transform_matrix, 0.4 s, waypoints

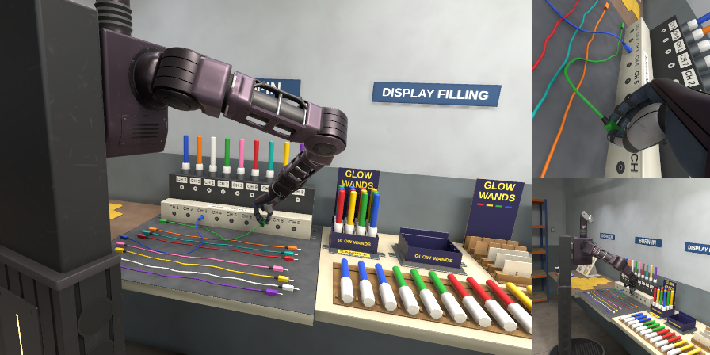R 465 -155 76, 25 1 -97, 9 100 4, 7, tips 12 29 104, 20 48 106, 5 49 105, -8 36 47, -18 35 42. Base. Camera -379 -569 421, 88 43 -20, 45 -89 5
matrix: -0.963 0.090 0.254 0.465 0.096 0.995 0.012 -0.155 -0.252 0.036 -0.967 0.076; gripper: 0.007; thumb: 0.012 0.029 0.104; index: 0.020 0.048 0.106; middle: 0.005 0.049 0.105; ring: -0.008 0.036 0.047; little: -0.018 0.035 0.042
base: 0.000 0.000 0.000

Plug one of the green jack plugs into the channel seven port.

matrix: -0.952 -0.207 0.226 0.473 -0.199 0.978 0.056 -0.133 -0.233 0.009 -0.973 0.057; gripper: 0.000; thumb: 0.013 0.040 0.100; index: 0.019 0.042 0.103; middle: 0.004 0.043 0.103; ring: -0.009 0.037 0.047
